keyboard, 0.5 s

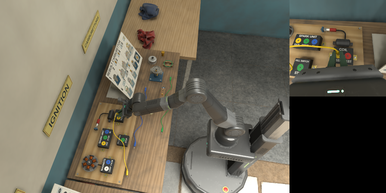R -203 1330 721, -63 78 1, 1 0 100, 11. Base. Camera 1420, -2 84 54, 100 3 0

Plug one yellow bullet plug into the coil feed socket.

> d1 f18 s1 x11
